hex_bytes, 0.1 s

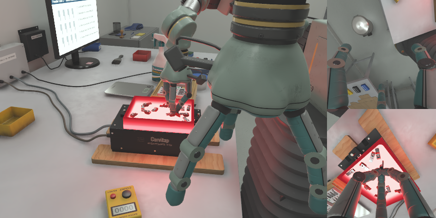R 44 347 710, 0 100 0, -97 0 -26, 0, tips 0 -8 147, 7 6 147, -6 3 147. L 90 191 231, 0 100 0, 5 0 100, 142, tips 0 82 147, 71 -41 147, -71 -41 147. Base. Camera 517, 1 45 89, 100 -2 0

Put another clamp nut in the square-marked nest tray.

800800800800800800FF5800800800800800800800800800800800800800800800000800800800800800800800800800800800800
